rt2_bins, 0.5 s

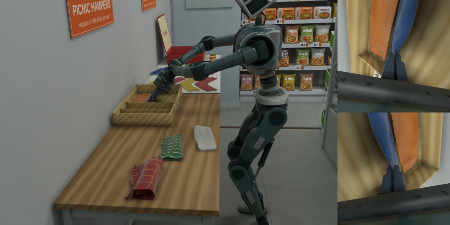R 637 -165 60, 61 0 -79, 79 -1 61, 3. L 638 -9 62, 62 -1 -78, -78 1 -62, 3. Base. Camera 249 2065 706, 14 -93 -34, -99 -13 -4

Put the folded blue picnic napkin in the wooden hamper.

0 116 129 109 130 167 128 255 115 128 108 128 169 128 255 128 128 128
